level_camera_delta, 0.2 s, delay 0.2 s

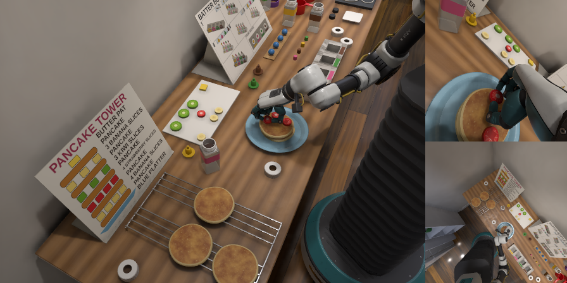R 147 848 774, -1 100 0, -96 -1 29, 13, tips 17 26 107, 17 65 108, 6 43 72, -10 41 64, -21 39 58. Base. Camera 1760, -3 77 63, 100 4 0

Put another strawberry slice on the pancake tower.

R503514499500500500498t500500499i500498499m500500500r500500500l500500500 B500500500
